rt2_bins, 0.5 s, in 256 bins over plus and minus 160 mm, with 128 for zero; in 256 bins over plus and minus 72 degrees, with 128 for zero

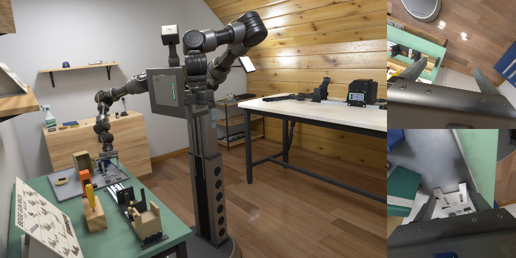R 389 -323 874, 17 38 -91, -91 41 0, 77. L 353 513 1282, 0 0 -100, 0 100 0, 110. Base. Camera 990 1221 1527, -62 -74 -27, -74 66 -9

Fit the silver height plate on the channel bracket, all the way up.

0 128 128 128 128 128 128 121 128 128 128 128 128 128 0 128 128 128
